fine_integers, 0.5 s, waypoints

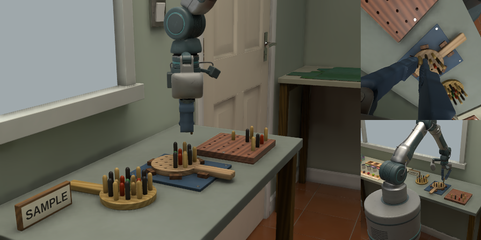R 618 -121 921, -1 1 -100, -40 92 1, 8. Base. Camera 235 839 1200, 37 -90 -25, -93 -38 -2
61787,-12063,92113,6339,-30729,-147,835,0,0,0

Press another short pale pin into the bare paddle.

64279,-4432,90551,7016,-30585,-229,0,24,6,2
